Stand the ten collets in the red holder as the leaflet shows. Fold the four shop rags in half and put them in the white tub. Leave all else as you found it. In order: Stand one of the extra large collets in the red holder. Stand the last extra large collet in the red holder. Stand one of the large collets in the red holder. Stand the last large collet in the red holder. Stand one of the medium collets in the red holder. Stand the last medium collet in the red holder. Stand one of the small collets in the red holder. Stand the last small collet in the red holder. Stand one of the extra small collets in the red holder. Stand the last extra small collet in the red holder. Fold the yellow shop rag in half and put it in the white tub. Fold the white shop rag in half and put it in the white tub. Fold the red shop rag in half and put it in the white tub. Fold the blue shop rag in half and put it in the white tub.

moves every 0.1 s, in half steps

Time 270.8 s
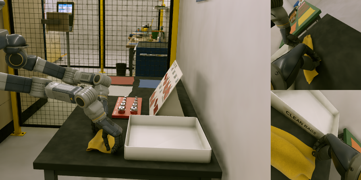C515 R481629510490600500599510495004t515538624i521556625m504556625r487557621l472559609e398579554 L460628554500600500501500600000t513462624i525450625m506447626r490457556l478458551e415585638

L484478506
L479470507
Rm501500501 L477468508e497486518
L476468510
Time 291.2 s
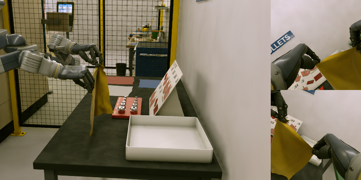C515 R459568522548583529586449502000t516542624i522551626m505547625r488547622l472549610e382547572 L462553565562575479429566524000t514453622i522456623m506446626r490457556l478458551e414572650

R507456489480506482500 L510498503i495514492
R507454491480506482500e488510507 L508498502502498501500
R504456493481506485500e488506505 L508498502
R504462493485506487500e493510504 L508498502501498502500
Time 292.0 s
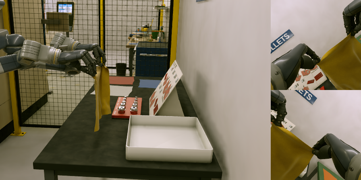C515 R463553520564576508576436510000t516542624i522552626m505546625r488547622l472549610e377551575 L465553565561577480427564523000t514452622i523456624m506446626r490457556l478458551e414571649

hold
hold
hold
hold
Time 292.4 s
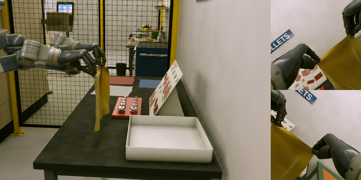C515 R463553520564576507576435510000t516542624i522552626m505546625r488547622l472549610e377551575 L465553565561577480427564523000t514452622i523456624m506446626r490457556l478458551e414571649

hold
hold
hold
hold
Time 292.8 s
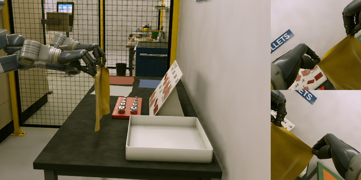C515 R463553520564576507576435510000t516542624i522552626m505546625r488547622l472549610e377551575 L465553565561577480427564523000t514452622i523456624m506446626r490457556l478458551e414571649

hold
L499500502
L500506500497500503500
R497498495501500502500 L499514498492500508500
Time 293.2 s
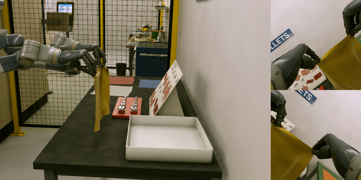C515 R463553520564576507576436510000t516542624i522552626m505546625r488547622l472549610e377551575 L465554565560577479426563522000t514452622i523456623m506446626r490457556l478458551e414572649

R497498495500502506500 L499524496485502510500e489526501
R499498496500502506500 L500532492480504513500e485536502
R499496498500502506500 L500536492479504517500e485542500
R499496498500502506500 L499536489479504517500e484544498
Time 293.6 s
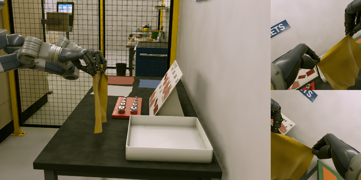C515 R463552519560580506579439509000t516542624i522552626m505546625r488547622l472549610e377549575 L465561563551579466420558515000t514452621i523456623m506446626r490457556l478458551e412579649

R499496498500502506500e507500498 L499534487479504517500e485542496
R499496498500502506500e512510495 L500534485479504517500e483542495
R498496499500502506500e512514495 L500534485479502517500e483540493
R498496499500502506500e512510495 L498532485479502517500e483538493
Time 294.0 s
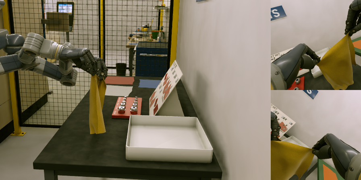C515 R463552519556582505582443507000t516543624i522552626m505546625r488547622l472549610e379550574 L465569559540579452413549508000t514452621i523456623m506446626r490457556l478458551e408588648

R498494499500502506500 L498532483479504517500
R499496498498502506500 L498532483479504515500
R499494498498502506500 L499532481479504515500
R499494498500502506500 L500530479479502517500
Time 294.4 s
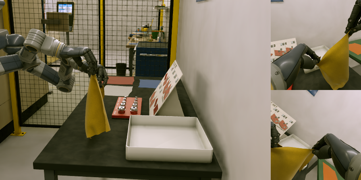C515 R463551519552585504585448506000t516543624i522552626m505546625r488547622l472549610e380550574 L465576555529574439408538503000t514452621i523456623m506446627r490457556l478458551e404597646

R499496498500502506500 L498528477479502517500
R499496498500502506500 L496528476479504515500t506472483
R499494498500502506500 L498528477479504515500
R498494499500502506500 L499526475479504515500
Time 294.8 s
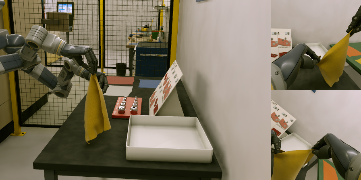C515 R463551519548588503588452505000t516543624i522552626m505546625r488547622l472549610e380549573 L465582550518566427404527500000t514451621i523456623m506446627r490457556l478458551e400604642

R498494499498502506500 L499526473479502517500e487522488
R499496498498502506500e512510495 L499526473479502517500
R499496498500502506500e519516491 L499524475482504514500
R499496498501502504500e515510492 L498522479484502512500
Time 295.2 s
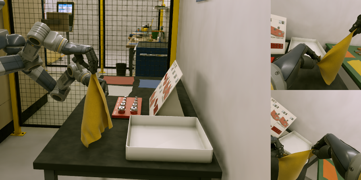C515 R463550519544590502590456504000t516543624i522552626m505546625r488547622l472549610e382550572 L465587544509556417401515499000t514451621i523456624m506446627r490457556l478458551e397608639

R498496499501500504500e510502494 L497518482487502511500
R496494499 L497512487490502508500
hold
hold
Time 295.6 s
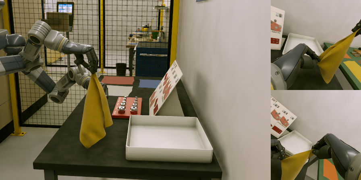C515 R463550519542591502590458504000t516543624i522552626m505546625r488547622l472549610e383551572 L465589541506551414401510499000t514451621i523455624m506446627r490457556l478458551e396610637

hold
hold
hold
L498498499500500500500
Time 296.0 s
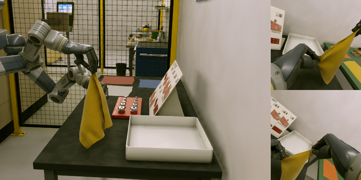C515 R463550519542591502590458504000t516543624i522552626m505546625r488547622l472549610e383551572 L465589541506550414401510499000t514451621i523455624m506446627r490457556l478458551e396610637

hold
hold
hold
Lt505474485i495513493m498520488
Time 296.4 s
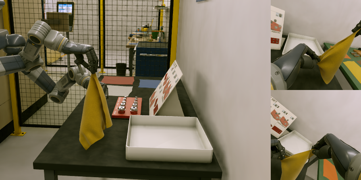C515 R463550519542591502590457504000t516543624i522552626m505546625r488547622l472549610e383551572 L465588541506550414401510499000t514451621i523455624m506446627r490457556l478458551e396610637

Lt503490494i499501498m500508493r500501502l501501502
Lt501516503i501484502m500490498r500502507l501501503
Lt501528503i501475502m500483498r500502506l501502507
Lt500534504i501478502m499481499l501502506
